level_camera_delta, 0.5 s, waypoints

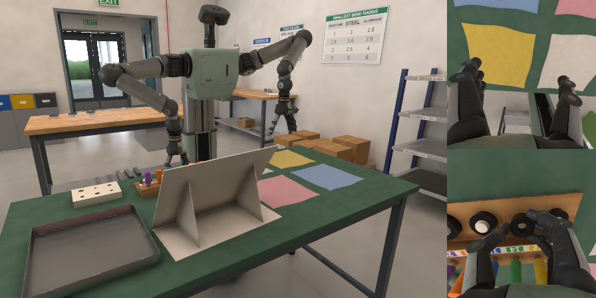R -219 491 1230, 3 100 1, 86 -3 51, 39, tips 0 -28 145, 23 17 147, 0 29 146, -23 16 146. L 311 342 1433, 0 100 0, -86 0 -51, 126, tips 0 76 145, 23 -74 147, 0 -74 147, -23 -74 147. Base. Camera 537, 0 30 95, 100 0 0

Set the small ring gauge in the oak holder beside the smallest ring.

R500510500500500500485t500511497i500495498m500495499r500495498 B500500500
